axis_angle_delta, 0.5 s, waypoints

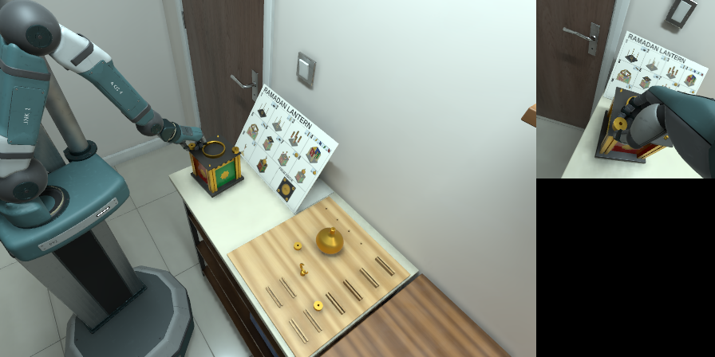R 66 475 164, -28 15 -95, 46 89 0, 15, tips 14 31 124, 24 63 126, 6 59 124. Base. Camera 826 -14 943, -43 52 -73, 75 66 3

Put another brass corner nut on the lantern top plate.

position: 0.1 0.0 0.0; rotation: 0.29 0.60 -0.74 4.7; gripper: 1.3; thumb: 0.0 -0.1 0.0; index: 0.0 0.1 0.0; middle: 0.0 0.1 0.0
base: 0.0 0.0 0.0
